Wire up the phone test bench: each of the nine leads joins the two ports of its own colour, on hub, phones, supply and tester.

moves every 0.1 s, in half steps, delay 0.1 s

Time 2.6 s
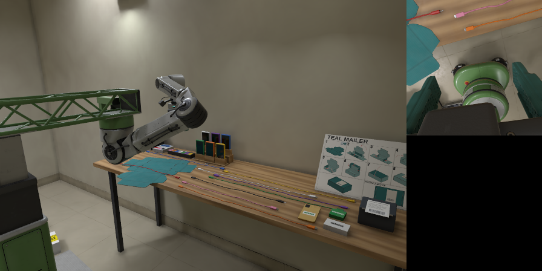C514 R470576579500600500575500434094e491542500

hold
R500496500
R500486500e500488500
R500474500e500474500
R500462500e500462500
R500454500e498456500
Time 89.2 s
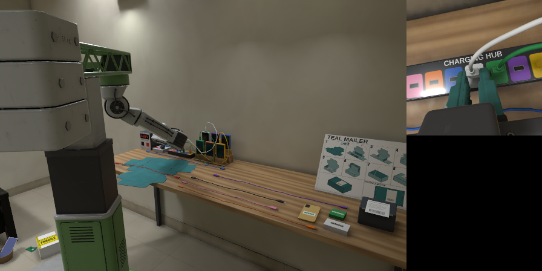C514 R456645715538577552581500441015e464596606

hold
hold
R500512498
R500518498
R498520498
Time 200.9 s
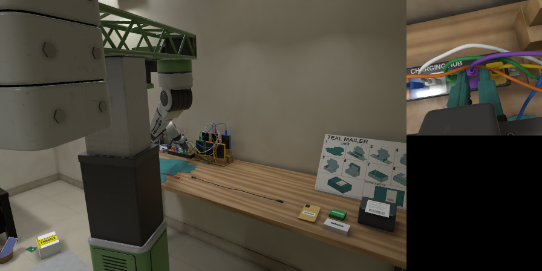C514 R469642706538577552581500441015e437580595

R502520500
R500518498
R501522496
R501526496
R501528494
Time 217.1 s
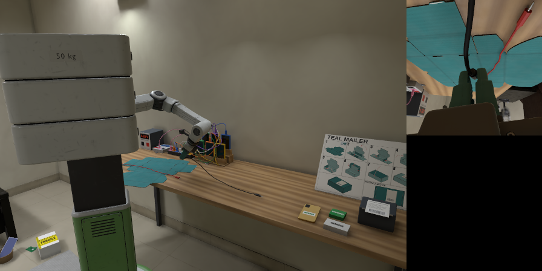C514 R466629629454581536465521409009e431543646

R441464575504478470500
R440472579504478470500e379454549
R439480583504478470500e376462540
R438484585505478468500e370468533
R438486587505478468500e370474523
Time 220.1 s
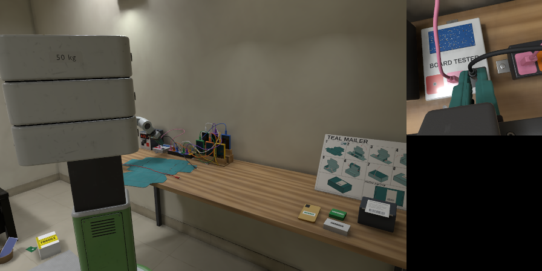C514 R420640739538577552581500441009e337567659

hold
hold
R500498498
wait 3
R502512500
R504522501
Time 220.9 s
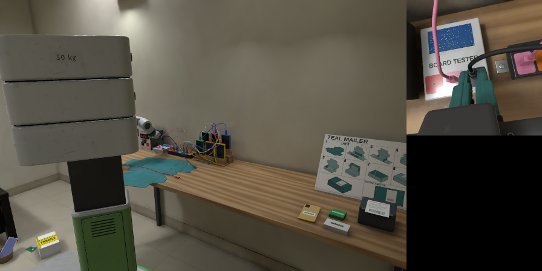C514 R420640738538577552581500441009e337567659

R504526501
R500522500
R498520500
R498522498
R498526498e506510499
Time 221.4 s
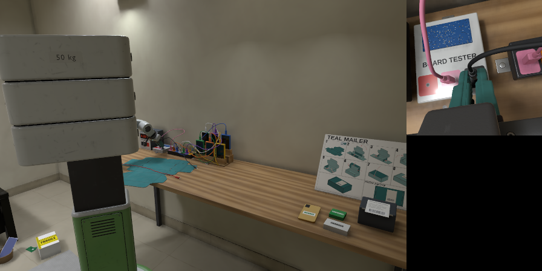C514 R421645739538576552581500441009e339571659

R497526497e504508499
R497528497e510512502
Re510512502
hold
hold
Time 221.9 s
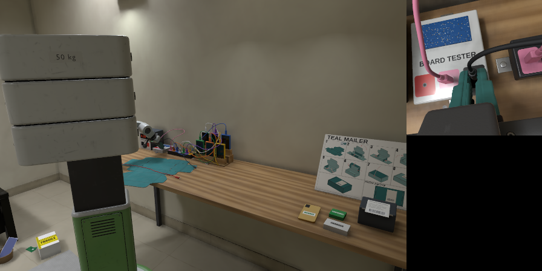C514 R421647739539575553581500441010e339572658

hold
R498510498
R498504500495500503510
R498502500495500503508
hold
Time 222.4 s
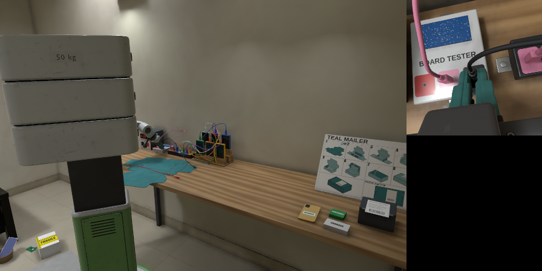C514 R421647739539576552580500441009e339572658

hold
hold
hold
hold
hold
R491480486500500502500
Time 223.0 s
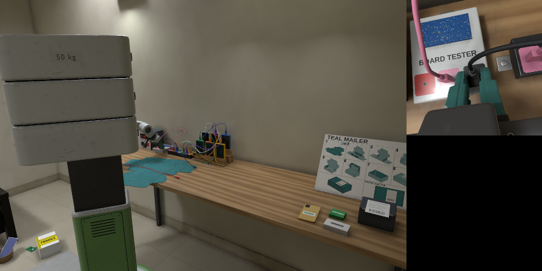C514 R421647739538577552581500441017e339572659

R480460471499504506500
R471446463497512516500e466440497
R468446458495518523500e477430501
R469446456494522529500
R468450458491522531500
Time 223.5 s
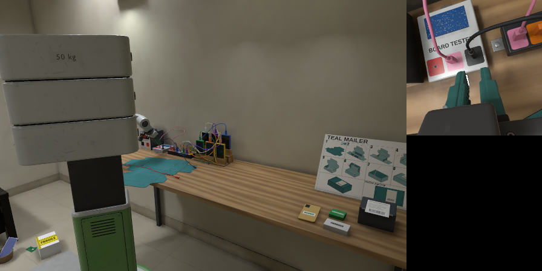C514 R415636731532582547574508434017e333561658

R468454460491522533500
R466460458491522533506
R463468455491524531500
R459476454491522531500e495444493
R455484453491522531500
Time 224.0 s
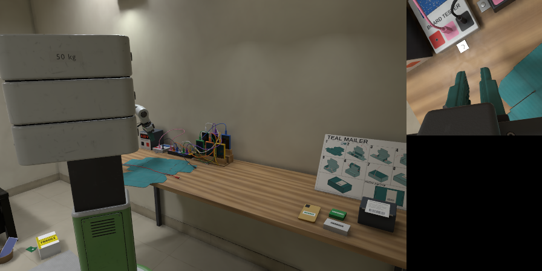C514 R405625719516592535555521419021e330546657

R455490451493522533500
R452500450491522533500
R450504448491522531500
R448508448491522531500e498466491
R448508448493522531500e505466495
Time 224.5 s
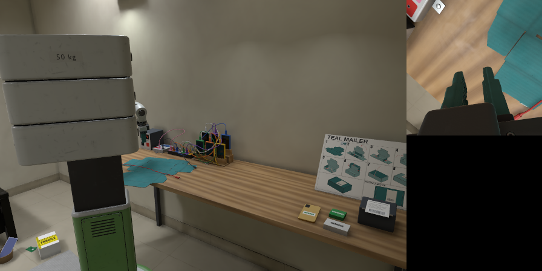C514 R392625706494596527530527409023e329535655

R448510448493522531500e505470495
R446510449491522531500e507478497
R448510450491522533500e509478498
R448508450491522533500e500492498
R448508448491522531500e494508499
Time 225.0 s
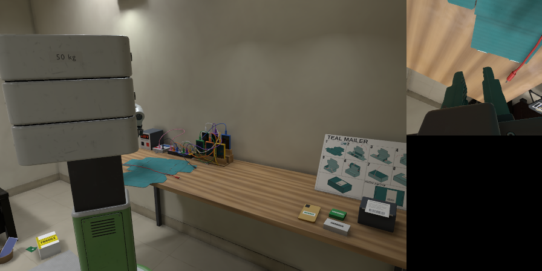C514 R379627692472593524502525403023e330527653

R448510450493522531500e492504498
R449514454493522531500e497518503
R449520460493522531500e499524506
R450530468491520531500
R452542475491520531500
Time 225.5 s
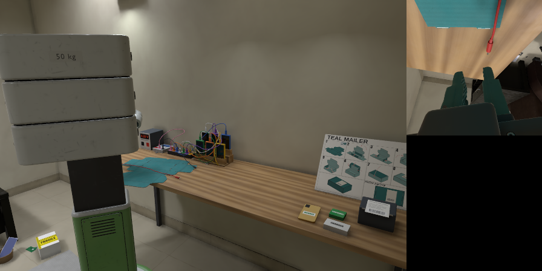C514 R365631680451584525476515404023e329531653

R456554488493520531500
R460564497494520529500e522560521
R470558506495516521500e506568511
R480544506497510514500
R491522504498506508500
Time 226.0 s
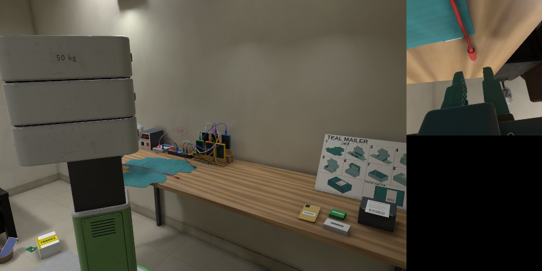C514 R354646678437572530459502409023e333543658

R498506502
hold
hold
R491514504500498500500e485522495
R482530508e470544489
R482534506500498500500
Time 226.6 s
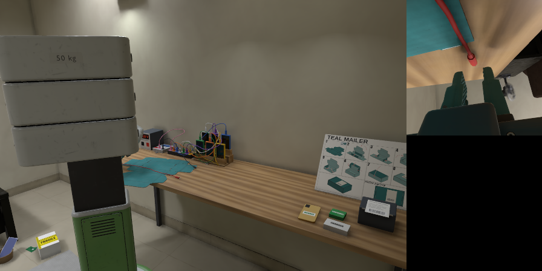C514 R353649679436571530457500410023e333548658

R491528504500498500500
R498516502
hold
hold
R500504500500500498476
hold
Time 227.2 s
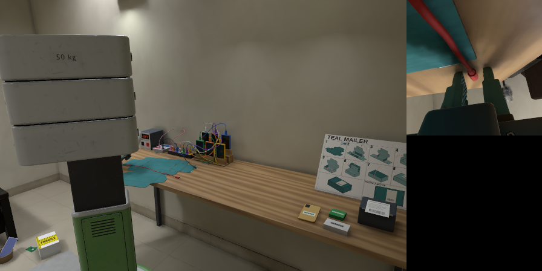C514 R351654680435570529459500409023e330554657

hold
hold
hold
hold
hold
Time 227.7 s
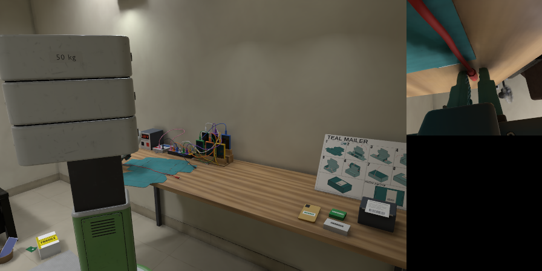C514 R351654680436571529459500409010e330554657

hold
hold
hold
R502478502500500498500
R503448503501498494500
R505418505503490484500
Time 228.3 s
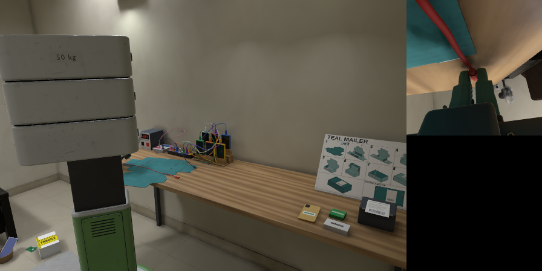C514 R351651680436571529459501409009e330553657

R510402508506482475500
R514394511506480471500e450418458
R516392512509480469500e453422453
R515392514509478467500e452428447
R515392514507478467500e453438443
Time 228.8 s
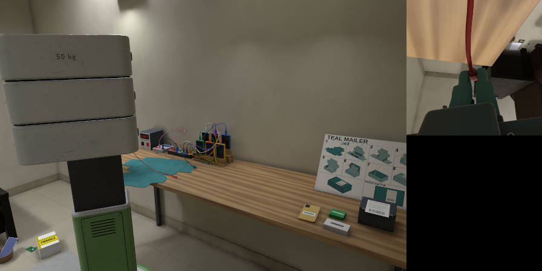C514 R354625683451583525476515404009e318534647

R515392514507480469500e455450443
R517394514509480469500e450482446
R518402518509480467500e458500456
R520416523507478467500
R525438528507478469500
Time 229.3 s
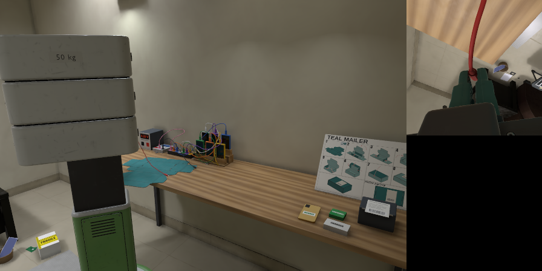C514 R359597687473593525501526403009e306524633

R531458536509480469500
R536480543509480467500
R539498547509478467500
R545522555509478467500e504546521
R550540560509480469500e510554529
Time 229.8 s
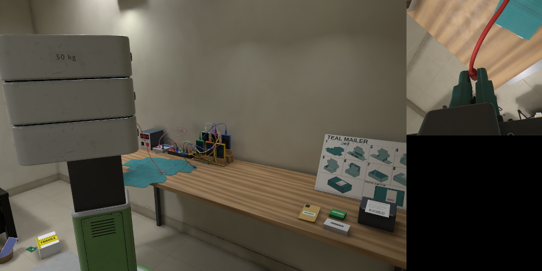C514 R368590698495596529528529408009e303529632

R551558566509480469500e512572531
R554568569509480467500e517578532
R556572572509480467500
R557566574509480467500
R559562578509480467500
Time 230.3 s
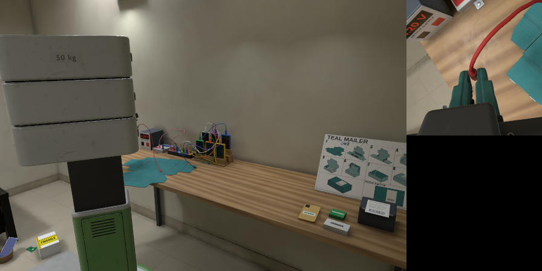C514 R381606716517591537552523418009e308547641

R562556581509478467500e544574532
R565548584509478469500e550566532
R565544584511480470500e555562530
R560550579511480470500e554566524
R552558569508482471500e553568518
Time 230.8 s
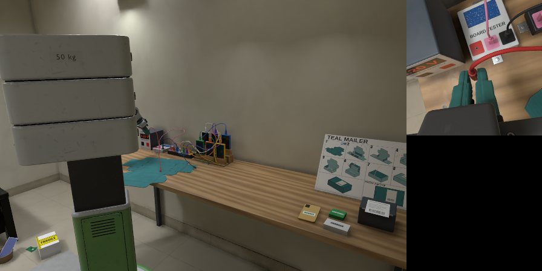C514 R398620738534581548572511431009e320566649

R540570552507484477500
R527578535506488481500
R516568520505492487500
R510552510504494493500
R505526503
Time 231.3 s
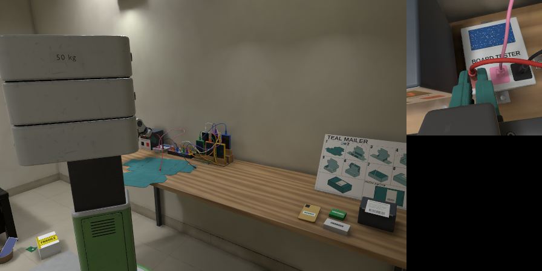C514 R406637749542571556580500440009e331584651

hold
R498500500
hold
R500500500
hold
R502510500
R503520503
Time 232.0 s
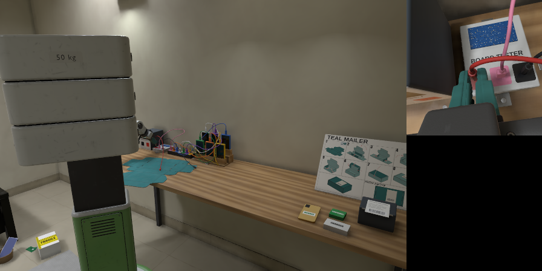C514 R406640749542571557581500441009e332586650

R503524503
R502520500e506506499
R500520498e504506499
R500522500e505510497
R498524498e507512497
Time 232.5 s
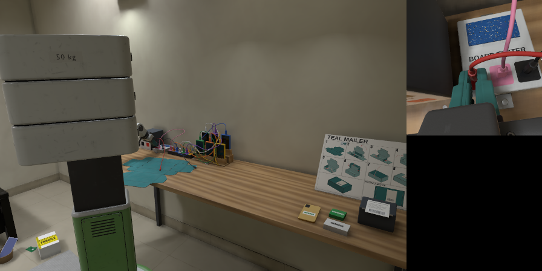C514 R406645750542570557581500441009e334589650

R498526498e507510497
R498526498
hold
hold
hold
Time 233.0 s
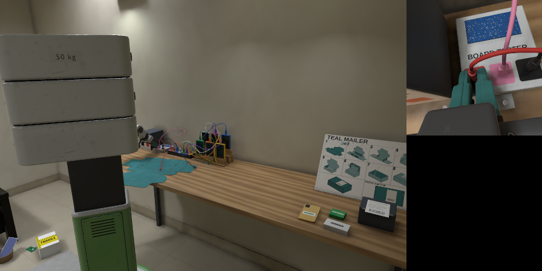C514 R406647750543569558581500441009e334590649

R498510498
R500504500495500503510
R500502500497500503508
R500502500498500502500
hold
hold
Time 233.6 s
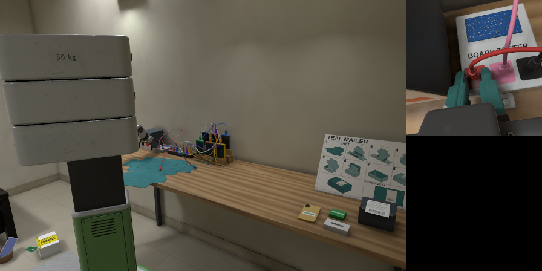C514 R406647750542570557581500441019e334590650

hold
hold
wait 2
R487482483498500502500
R475462466495498503500
R463444453485494505500
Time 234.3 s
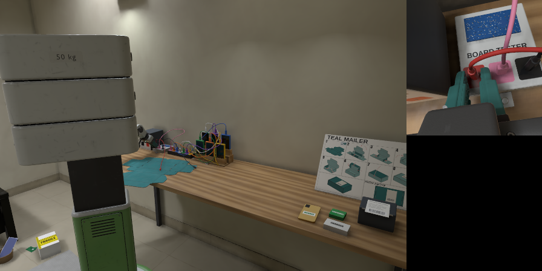C514 R406646748542571556581500441017e333589649

R460440442472492508500e451438498
R457436435465490511500e457426501
R458440431463488510500e465430501
R465448425463488510500
R475458417462488512500
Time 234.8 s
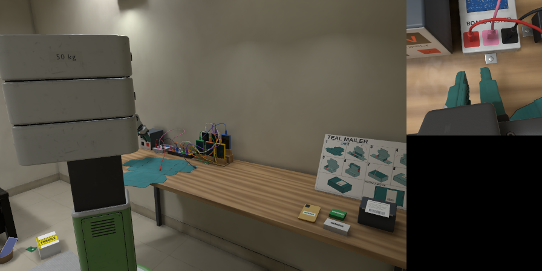C514 R395631733532585542585493449017e321574648

R485470409462490512500
R493480402461490512500e493464503
R500490396461488512500e497470503
R505494393462488512500e498478502
R511496394463488510500e503484505
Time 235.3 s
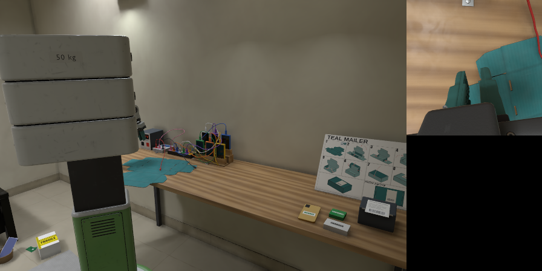C514 R392623709520597514591487462017e317564648

R515496397461488510506
R526500401461490512500
R535502407462490512500
R545506416463488510500e541510526
R554508422463488510500
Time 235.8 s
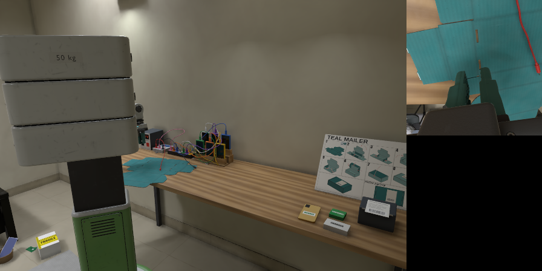C514 R397623683510598483596486476018e320563650

R564510430463488510500
R573512436462488512500
R578516441462490512500e579534530
R580520444463490510500e581538524
R574534445465488511500e577548515
